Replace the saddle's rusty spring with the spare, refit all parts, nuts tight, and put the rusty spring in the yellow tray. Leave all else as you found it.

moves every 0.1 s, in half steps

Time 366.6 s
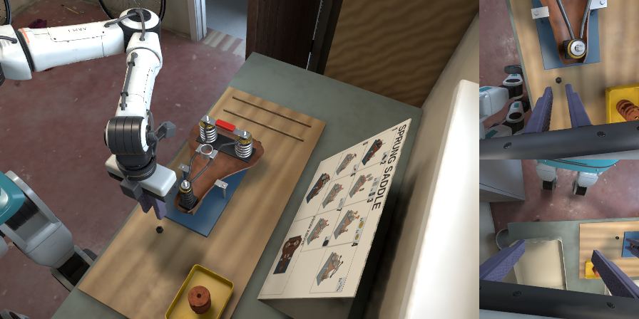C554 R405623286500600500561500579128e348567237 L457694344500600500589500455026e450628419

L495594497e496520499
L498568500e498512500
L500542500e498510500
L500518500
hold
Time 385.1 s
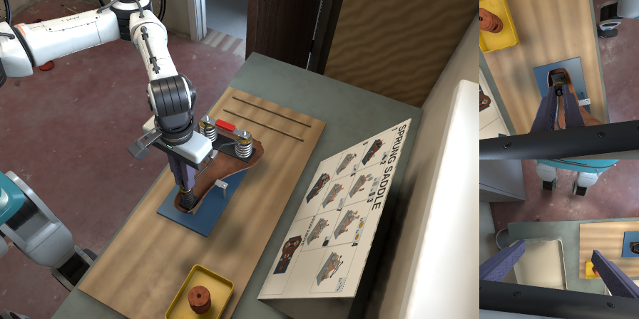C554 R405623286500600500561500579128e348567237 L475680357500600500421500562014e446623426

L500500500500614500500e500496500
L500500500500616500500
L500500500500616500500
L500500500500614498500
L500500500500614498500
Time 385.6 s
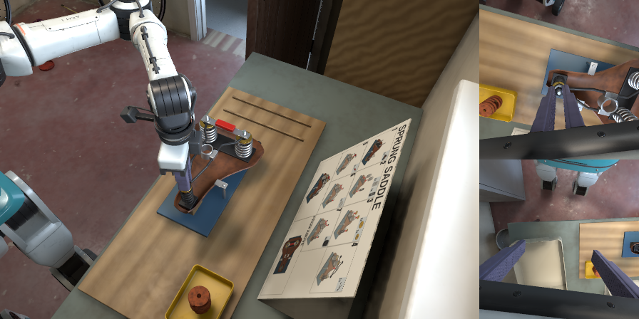C554 R405623286500600500561500579128e348567237 L475680357500600500518500598014e446623426

L500500500500616500500
L500500500500616500500
L500500500500614500500e500496502
L500500500500614498500
L500500500500616498500
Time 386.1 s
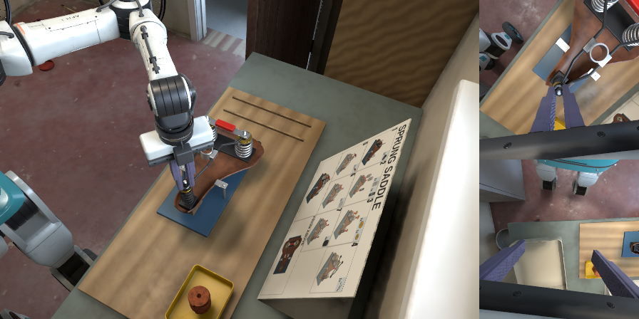C554 R405623286500600500561500579128e348567237 L475680357500600499596500529014e446622426

L500500500502616500500
L500500500502614499500
L500500500500614498500
L500500500500616500500
L500500500500616500500e499492504
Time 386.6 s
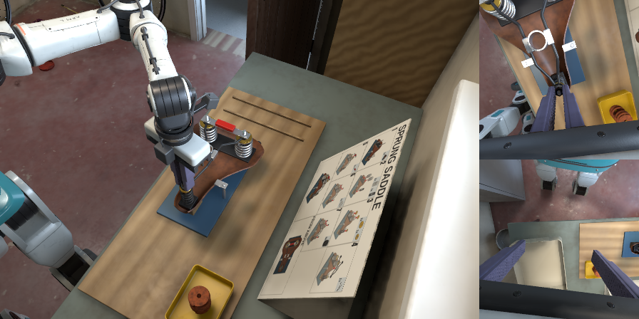C554 R405623286500600500561500579128e348567237 L474680357500600500570500429014e446623426

L500500500500616500500
L500500500500614500500
L500500500500614500500
L502500500500616500500
L502500500500616500500
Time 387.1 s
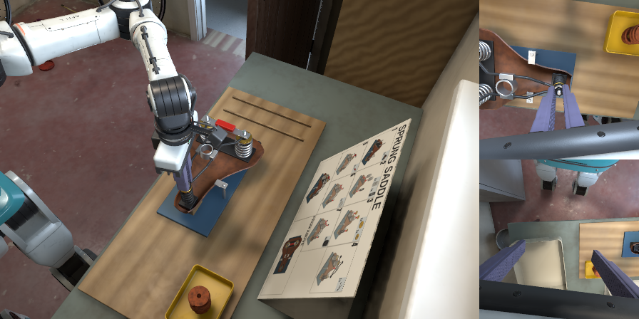C554 R405623286500600500561500579128e348567237 L474680357500600500469500405014e446622426

L500500500500614500500
L500500500500606500510
L500500500500568500500
hold
hold
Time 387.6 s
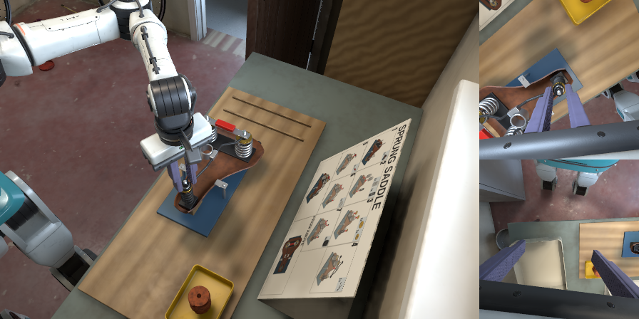C554 R405623286500600500561500579128e348567237 L474680357500600500419500441024e446622426

hold
L500500500500500500500
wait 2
L500500500500452500500
L500500500500402500500
L500500500500386500500
L500500500500386500500e499494504
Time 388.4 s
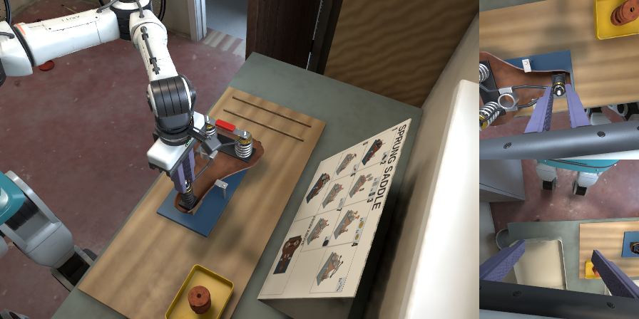C554 R405623286500600500561500579128e348567237 L474680357500600500464500407024e446623426

L500500500500384500500
L500498500500384500500
L500500500500384500500
L500500500500386500500
L500500500500386500500
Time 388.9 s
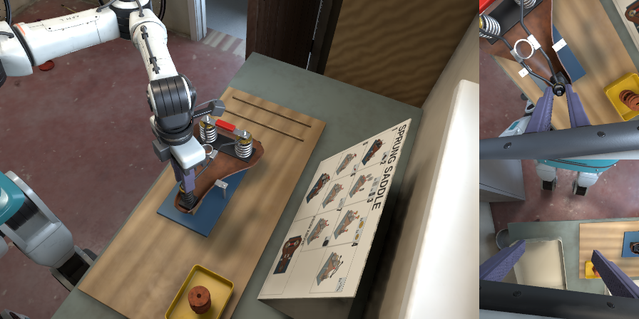C554 R405623286500600500561500579128e348567237 L475680357500600500558500419024e446622426

L500500500500384500500
L500500500500384500500
L500500500500386500500
L500500500500386500500e500496502
L500500500500384500500
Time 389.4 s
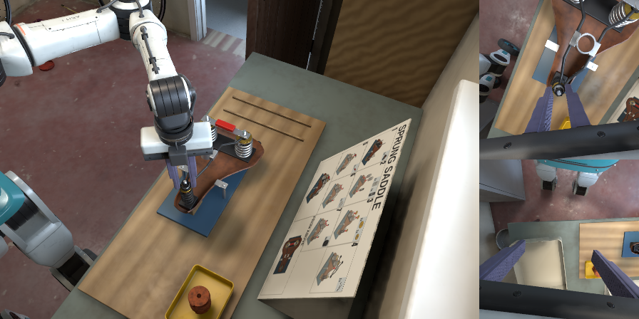C554 R405623286500600500561500579128e348567237 L474680357500600500597500524024e446622426

L500500500500384500500
L500502500500386502500
L500500500498386500500
L500500500500384500500
L500500500500384500500
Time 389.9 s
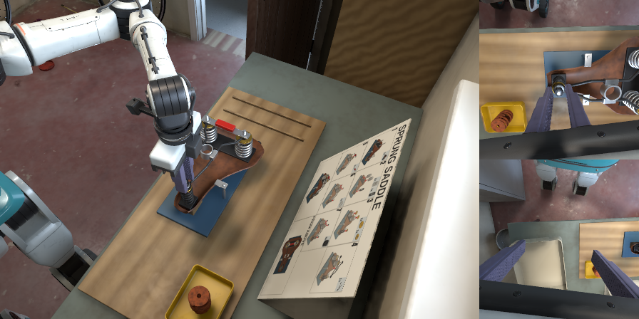C554 R405623286500600500561500579128e348567237 L475680357501600500523500597024e446623426

L500500500500384500500
L500500500498384500500e500494500
L500500500498386500500
L500500500498386501500
L500500500500392502476
